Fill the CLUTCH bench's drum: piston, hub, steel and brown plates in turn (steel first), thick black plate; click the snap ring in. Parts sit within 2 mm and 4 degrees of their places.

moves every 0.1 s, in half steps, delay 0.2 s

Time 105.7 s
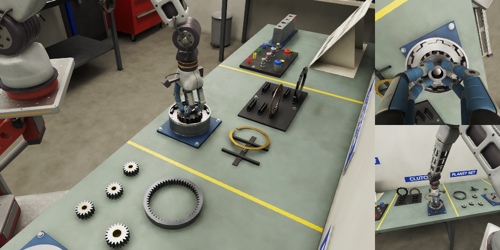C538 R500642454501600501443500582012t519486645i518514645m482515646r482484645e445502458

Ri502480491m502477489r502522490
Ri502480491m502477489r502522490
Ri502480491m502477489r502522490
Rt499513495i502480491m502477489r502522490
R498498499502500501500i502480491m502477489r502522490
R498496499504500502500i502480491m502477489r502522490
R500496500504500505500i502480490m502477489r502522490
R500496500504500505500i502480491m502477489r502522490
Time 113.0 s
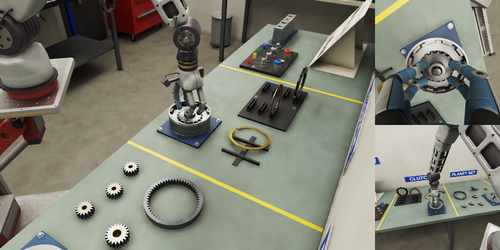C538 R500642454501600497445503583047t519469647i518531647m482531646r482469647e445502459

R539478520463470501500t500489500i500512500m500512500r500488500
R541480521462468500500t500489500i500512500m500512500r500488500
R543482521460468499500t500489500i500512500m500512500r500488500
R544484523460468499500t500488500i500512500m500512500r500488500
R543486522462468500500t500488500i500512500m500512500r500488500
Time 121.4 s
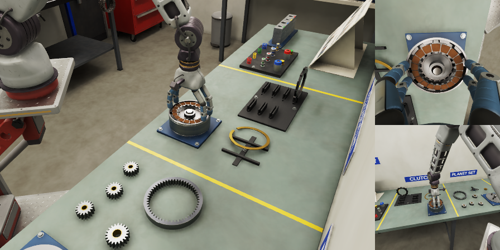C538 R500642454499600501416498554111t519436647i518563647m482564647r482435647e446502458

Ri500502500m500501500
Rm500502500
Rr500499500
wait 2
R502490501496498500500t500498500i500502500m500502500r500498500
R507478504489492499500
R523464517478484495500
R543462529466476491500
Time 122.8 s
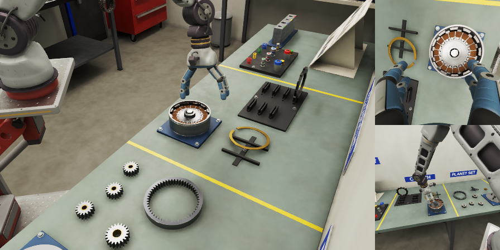C538 R515632462510594468406519528120t519432647i518568647m482568647r482432647e445502472

R588480555448462486500
R591488555450462487500
R596496555450464487500
R604512557447464488500
R609526555447464488500
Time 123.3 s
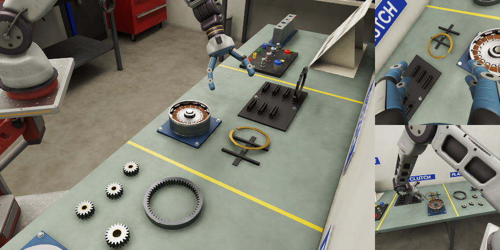C538 R538627475534571438406532486120t519432647i518568647m482568647r482432647e452513490

R613536555450462487500
R614540553450462487500
R614540553450462487500
R615544551447462488500
R613544548450462487500
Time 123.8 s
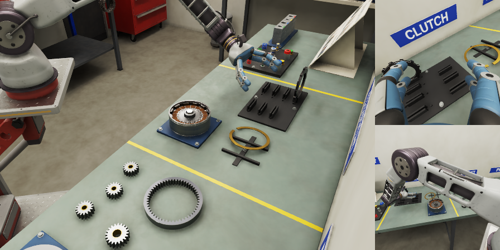C538 R567632489560537429420525445120t519432647i518568647m482568647r482432647e463542504

R607548538452464488500
R590544518460470490500
R572542500470478493500
R555528486482486495500
R543518478490492497500
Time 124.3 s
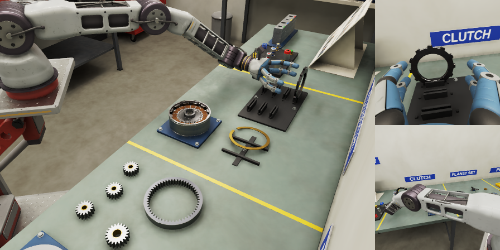C538 R593641499581505441441504419120t519432647i518568647m482568647r482432647e469583506

R532506478496496500500
R520504483
hold
R505502496
hold
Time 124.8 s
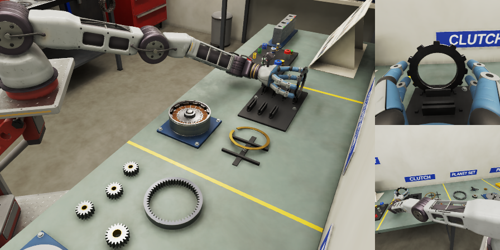C538 R602644495583500445445500417120t519432647i518568647m482568647r482432647e467607500

hold
hold
R501500498
hold
R501500498
hold
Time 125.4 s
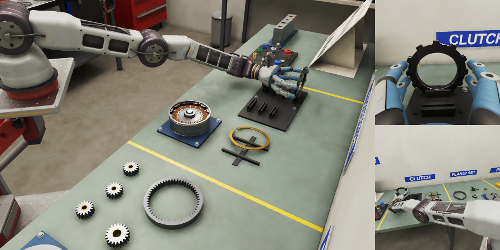C538 R602644495584500445445500416120t519432647i518568647m482568647r482432647e467610499

hold
Rt500501500m500499500r500501500
Rt500505500i500496500m500495500r500505500
Rt500508500i500493500m500492500r500508500
Rt500509500i500491500m500496500r500504500
Rt500499499i500497499m500501500r500498500
Rt500504501i500491502m500488502r500511502
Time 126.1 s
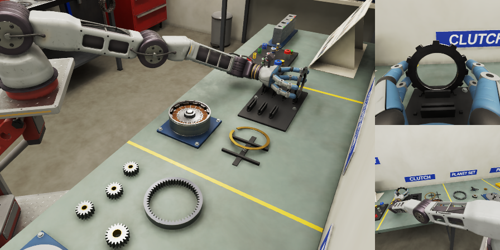C538 R602644495584500445445500416112t519436647i518564647m482564647r482436647e467610499

Rt500512503i500479503m500475503r500525503
Rt500522502i500468502m500466501r500535501
R500498500t499521502
R502494501
R500484500
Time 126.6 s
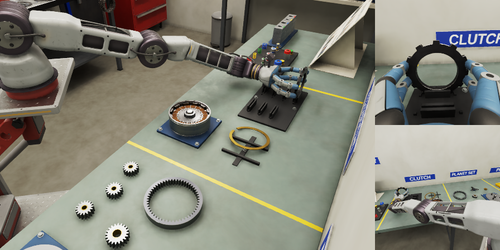C538 R602644494584500445445500416108t519438647i518561647m482562647r482437647e467610499

R497466501503502499500
R491444504509506500500
R477438509519514503500
R460434508530522507500
R437444499541530508500
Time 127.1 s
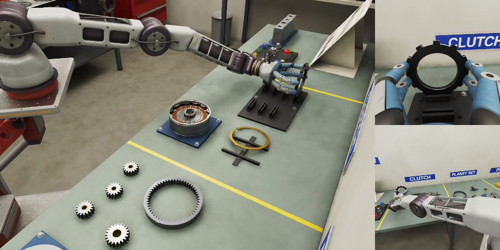C538 R602639495583501444444502417107t519438648i518561647m482562647r482437647e470597501

R420456485547536509500
R405468470549538510500
R395474459550538508500
R391478454550540508500
R392480452551540511500
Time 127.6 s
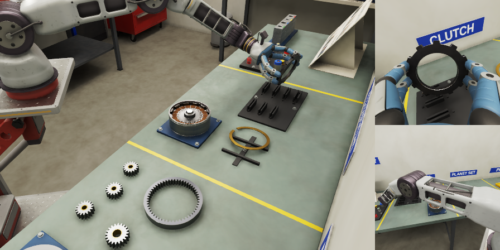C538 R585627493566527430425523438107t519438648i518561647m482562647r482437647e468562505

R392478452551538511500
R391478450551538511500
R390482451551538511500
R392490448551540511500
R390500447550540508500
